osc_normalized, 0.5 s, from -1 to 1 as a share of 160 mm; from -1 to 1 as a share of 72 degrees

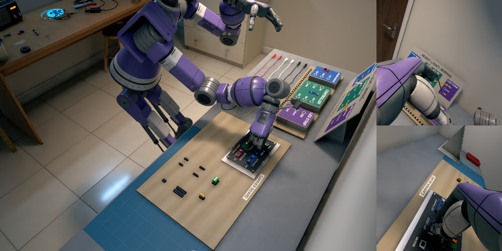R 529 -353 62, 3 -2 -100, -42 -91 0, 3, tips 16 32 124, 17 55 125, 7 46 62, -10 43 56. L 475 2 364, 34 -81 -48, -92 -38 0, 96, tips 15 12 123, 21 -106 124, 4 -106 125, -13 -107 122. Base. Camera 477 -1101 864, -21 69 -70, 96 26 -4

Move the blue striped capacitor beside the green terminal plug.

[-0.008, 0.005, 0.051, 0.006, 0.007, -0.001, 1.00, -0.001, -0.072, 0.051, -0.013, 0.053, 0.045, 0.000, 0.000, -0.007, 0.000, 0.000, -0.007, 0.000, 0.000, 0.000, 0.000, 0.000, 0.000, -1.00, 0.000, 0.000, 0.000, 0.000, 0.000, 0.000, 0.000, 0.000, 0.000, 0.000, 0.000, 0.000, 0.000, 0.000, 0.000]
